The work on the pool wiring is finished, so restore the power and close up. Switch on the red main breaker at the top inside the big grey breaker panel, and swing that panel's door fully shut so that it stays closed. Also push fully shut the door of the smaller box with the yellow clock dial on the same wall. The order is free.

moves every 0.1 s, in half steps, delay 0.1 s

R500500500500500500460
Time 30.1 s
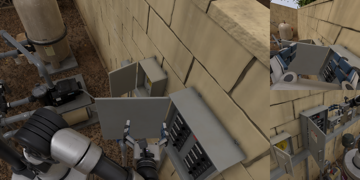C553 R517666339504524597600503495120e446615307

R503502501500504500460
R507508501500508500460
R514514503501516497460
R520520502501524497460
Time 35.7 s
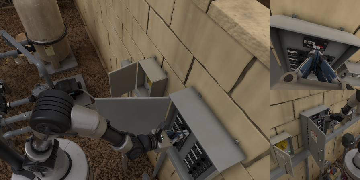C553 R559696345588534533536499407000e449615322

R433446573493500520500
R433444573492498518500
R436448576492498518500
R440450579492498518500
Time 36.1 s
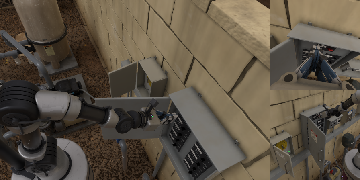C553 R545684360582548531536498407000e428609324

R439452582492498518500
R436458585494496518500
R433462590494496518500
R433470590494496518500
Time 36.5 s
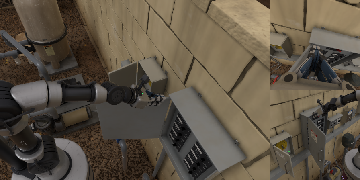C553 R532674377575559529538498407000e416608322

R434478592496494517500
R433486595496492517500
R433494595496492517500
R431502596495494515500
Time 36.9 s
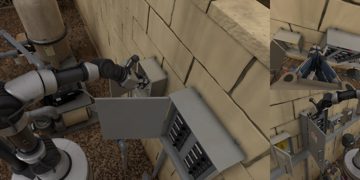C553 R517669396567569529541499409000e415608322

R433512595495494515500
R434520597495494513500
R436528596496492512500
R437536593496494512500
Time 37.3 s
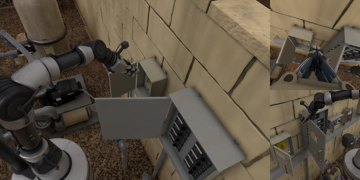C553 R503671415559576529544500410000e420608328

R439540588498494510500
R437546589497494508500
R438550586497494508500
R439556584499496507500
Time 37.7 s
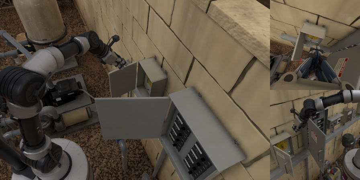C553 R490680434553580529547500412000e423610340

R442558580499496507500
R443564576499496507500
R444568573500496504500
R446574568500496504500
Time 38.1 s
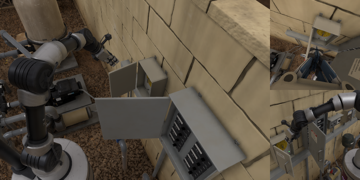C553 R477692450548583528549501413000e425615355

R447580561500498504500
R452588552500500504500
R460592538
R473594518499500503500
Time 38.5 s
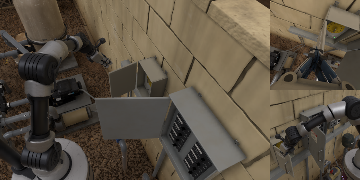C553 R467710462546584528550501413000e424622369

R490584491497500503500
R511562463497502503500
R529536445
R542514433499504503500
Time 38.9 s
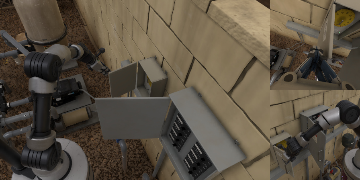C553 R466726459545586525549500413000e424627375

R550504427498504501500
R559498432498506501500
R565500438498506501500
R572500449500506500500
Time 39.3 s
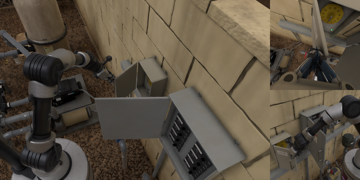C553 R477726445545586524546500411000e428622368

R577500455501506497500
R581500466501506497500
R585500476501506497500
R588500487500506496500
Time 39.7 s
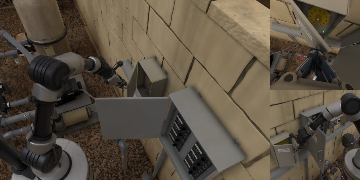C553 R493727437546586523543501410000e434621364

R587500496502506495500
R580500506502506495500
R571500510502506495500
R555500512
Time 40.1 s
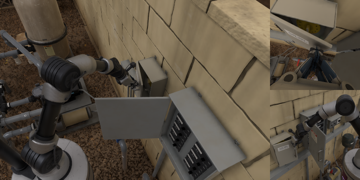C553 R511727436550584522539501408000e442625365

R540500514501504497500
R531498511
R524500510501502497500
R515500505
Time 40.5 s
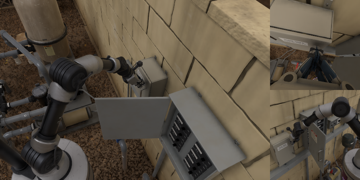C553 R519727439551583521536501407000e447629368

hold
R504500500502500499500
hold
hold
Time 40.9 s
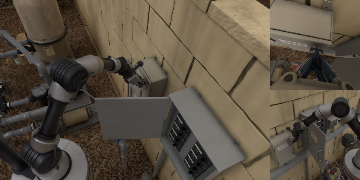C553 R520727439552583521536501407000e447629369

R492490492500504500500
R478480483500508500500
R457468470499512503500
R440458460499516503500
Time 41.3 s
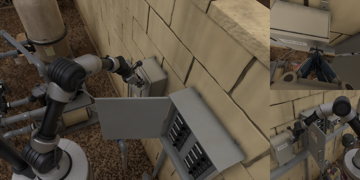C553 R517724437553583519533501406000e446628367

R432448450499520503500
R428444441500524504500
R428444435500528504500
R428444430499530503500
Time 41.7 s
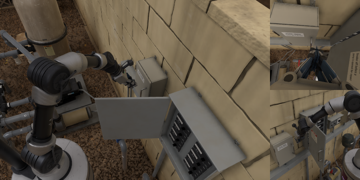C553 R503713426553584512518502402000e436619358

R430446425499534503500
R436450418499536503500
R444456411499536503500
R450462406499534503500
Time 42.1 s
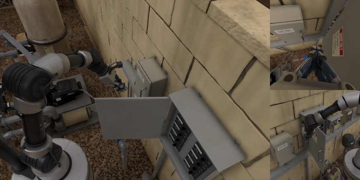C553 R489702410554584499495502400000e426612345

R463472411496530502500
R474482417496526502500
R491492415496524502500
R505496407494522502500
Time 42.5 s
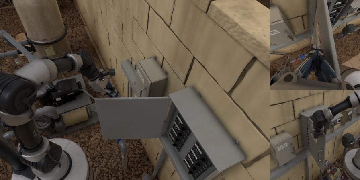C553 R482697392552585488475501403000e419609332

R517498395494522502500
R527500393494522500500
R537500396494522500500
R546500403494520500500
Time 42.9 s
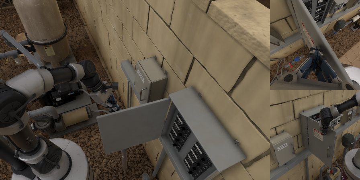C553 R487697370548585477460497408000e416608323

R559502406496516500500
R567502410497512497500
R572500418498510496500
R579500424498506496500
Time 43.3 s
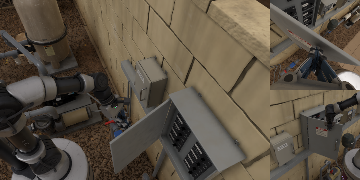C553 R499697351545584470450496413000e414608321

R587500434
R594498439500500496500
R600498448501498493500
R603500455501494493500
